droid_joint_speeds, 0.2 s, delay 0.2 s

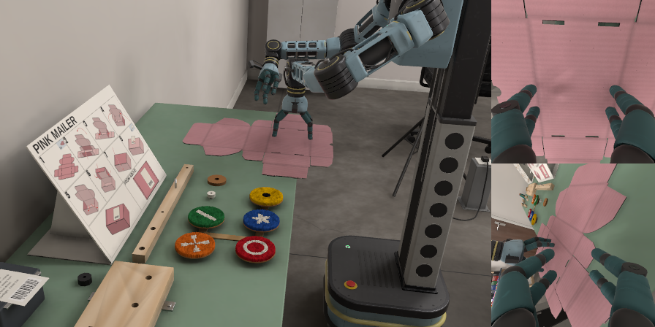R joints 27 30 -22 67 92 -81 63, 515 -171 852, 3 83 -56, 45 -51 -73, 51, tips 19 -34 131, 19 34 131, -19 34 131, -19 -33 131. L joints 55 24 -87 95 57 -82 -105, 397 40 795, 0 0 -100, 100 2 0, 103, tips 19 60 131, 19 -60 131, -19 -60 131, -19 59 132. Torso joints 735. Base. Camera 358 1616 1432, 11 -89 -44, -99 -14 3

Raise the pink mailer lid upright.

[-0.21, -0.29, 0.29, -0.21, 0.27, 0.40, 0.18, 0.53, 0.000, 0.000, 0.000, 0.000, 0.000, 0.000, 0.000, 0.000, 0.000, 0.000, 0.000, 0.000, 0.00, 0.00, 0.00, 0.00, 0.00, 0.00, 0.00, 0.07, 0.000, 0.000, 0.000, 0.000, 0.000, 0.000, 0.000, 0.000, 0.000, 0.000, 0.000, 0.000, 0.000, 0.000, 0.000, 0.00]
